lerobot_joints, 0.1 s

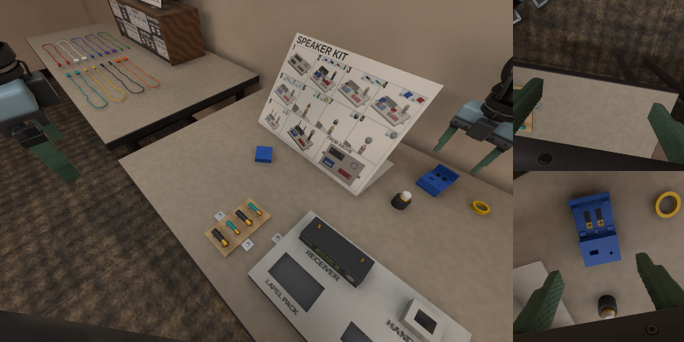R joints 123 43 -95 55 -86 89 61, 641 -420 112, -1 0 -100, -75 -66 1, 76. L joints 143 71 -93 116 106 -104 6, 420 360 240, -1 0 -100, 66 75 -1, 110. Torso joints 367. Base. Camera 206 10 485, 66 9 -75, 13 -99 0
{"right_j1.pos": 122.6, "right_j2.pos": 42.7, "right_j3.pos": -95.0, "right_j4.pos": 54.9, "right_j5.pos": -86.4, "right_j6.pos": 89.0, "right_j7.pos": 61.0, "right_grip.pos": 69, "left_j1.pos": 143.4, "left_j2.pos": 71.0, "left_j3.pos": -93.4, "left_j4.pos": 116.2, "left_j5.pos": 105.7, "left_j6.pos": -103.5, "left_j7.pos": 5.5, "left_grip.pos": 100, "t1.pos": 366.6, "forward.pos": 0.0, "left.pos": 0.0, "turn_left.pos": 0.0}

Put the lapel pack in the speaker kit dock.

{"right_j1.pos": 122.3, "right_j2.pos": 43.0, "right_j3.pos": -95.0, "right_j4.pos": 55.6, "right_j5.pos": -86.6, "right_j6.pos": 88.5, "right_j7.pos": 61.5, "right_grip.pos": 69, "left_j1.pos": 143.4, "left_j2.pos": 71.0, "left_j3.pos": -93.4, "left_j4.pos": 116.2, "left_j5.pos": 105.7, "left_j6.pos": -103.5, "left_j7.pos": 5.6, "left_grip.pos": 100, "t1.pos": 366.6, "forward.pos": -0.1, "left.pos": 0.2, "turn_left.pos": 0.0}
